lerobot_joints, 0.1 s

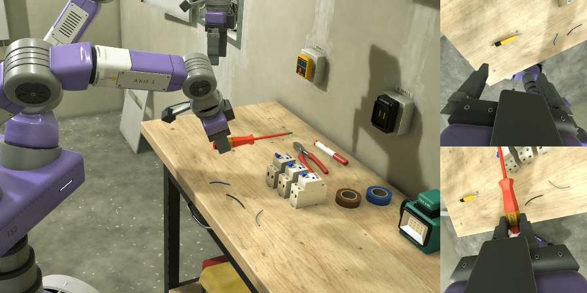R joints -19 51 15 63 -8 57 -3, 552 142 164, 11 48 -87, 58 -74 -34, 25. L joints 17 17 -5 64 -12 90 -15, 437 419 267, 6 -8 -99, 13 -99 9, 94. Torso joints 203. Camera 869 -849 717, -27 84 -48, 94 33 5
{"right_j1.pos": -19.5, "right_j2.pos": 51.2, "right_j3.pos": 15.3, "right_j4.pos": 62.7, "right_j5.pos": -8.1, "right_j6.pos": 57.4, "right_j7.pos": -3.2, "right_grip.pos": 27, "left_j1.pos": 16.8, "left_j2.pos": 17.3, "left_j3.pos": -4.6, "left_j4.pos": 63.6, "left_j5.pos": -11.6, "left_j6.pos": 90.3, "left_j7.pos": -14.9, "left_grip.pos": 100, "t1.pos": 203.4}

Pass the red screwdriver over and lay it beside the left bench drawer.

{"right_j1.pos": -22.4, "right_j2.pos": 52.0, "right_j3.pos": 16.4, "right_j4.pos": 63.8, "right_j5.pos": -5.4, "right_j6.pos": 54.3, "right_j7.pos": 2.2, "right_grip.pos": 0, "left_j1.pos": 15.2, "left_j2.pos": 17.2, "left_j3.pos": -4.1, "left_j4.pos": 65.1, "left_j5.pos": -8.0, "left_j6.pos": 87.2, "left_j7.pos": -6.8, "left_grip.pos": 100, "t1.pos": 203.4}
